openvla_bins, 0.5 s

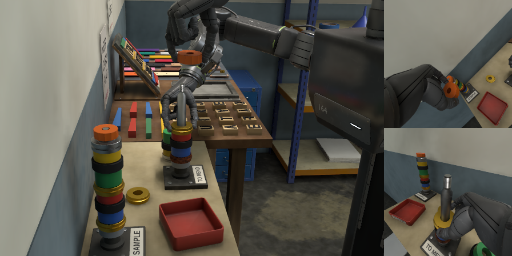R -24 -5 939, 19 96 -19, -93 12 -33, 27, tips 12 12 104, 13 67 105, 5 36 59, -8 34 53, -18 33 49. L -4 -113 656, -3 92 39, 100 3 1, 20, tips 14 -17 105, 13 -61 105, 5 -37 53, -8 -36 47, -18 -35 42. Base. Camera 1346, 3 -92 -39

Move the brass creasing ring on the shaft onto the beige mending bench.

129 78 107 128 128 128 37 128 130 127 128 126 128 128 128 126 128 128 126 128 128 125 128 128 128 128 128 128 15 128 128 128 128 128 128 128 128 128 128 128 128 128 128 128 128 128 128
